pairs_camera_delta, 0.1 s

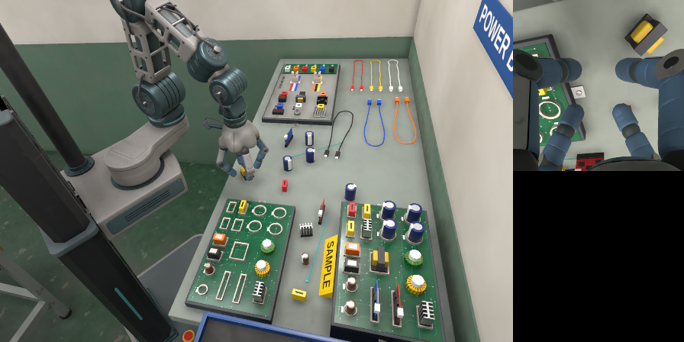R -34 -10 948, 12 73 67, 93 -31 17, 52, tips 0 -36 157, 36 0 157, 0 35 157, -36 0 158. Base. Camera 1531, -12 -73 -68

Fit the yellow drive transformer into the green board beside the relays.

position x=-4 y=-32 z=+41 rotation rx=-0.2 ry=-3.6 rz=-2.8 thumb thumb_x=+0 thumb_y=+1 thumb_z=-1 index index_x=+0 index_y=+0 index_z=-1 middle middle_x=+0 middle_y=+0 middle_z=+0 ring ring_x=+0 ring_y=+0 ring_z=+0 | base forward=+0 left=+0 turn_left=+0.0
